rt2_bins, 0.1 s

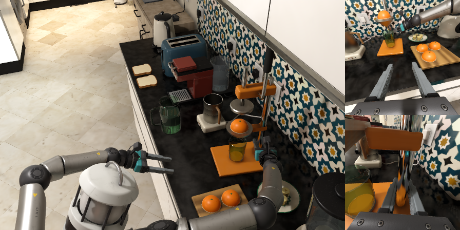R 415 -698 75, 91 -28 -32, -29 -96 0, 24. L 372 -289 117, -13 -91 -40, -99 15 -1, 50. Camera -444 -113 1060, 75 -19 -64, -28 -96 -5

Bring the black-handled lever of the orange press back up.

0 128 120 128 128 128 128 211 128 128 128 128 128 128 95
